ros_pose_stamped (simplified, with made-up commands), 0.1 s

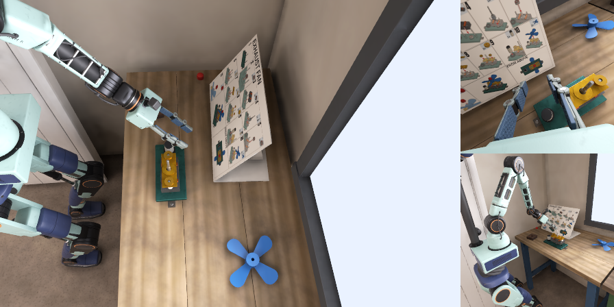R 554 13 138, 69 -22 -69, -30 -95 0, 49. Base. Camera 568 -545 1058, 12 46 -88, 99 -11 8
pose: {position: {x: 0.5542, y: 0.0127, z: 0.1376}, orientation: {x: 0.909, y: -0.140, z: 0.389, w: 0.061}}
gripper: {position: 0.0491}
base: {forward: 0.0000, left: 0.0000, turn_left: 0.000}

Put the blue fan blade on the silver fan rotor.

pose: {position: {x: 0.5812, y: -0.0331, z: 0.1376}, orientation: {x: 0.905, y: -0.142, z: 0.396, w: 0.064}}
gripper: {position: 0.0663}
base: {forward: 0.0000, left: -0.0002, turn_left: 0.000}
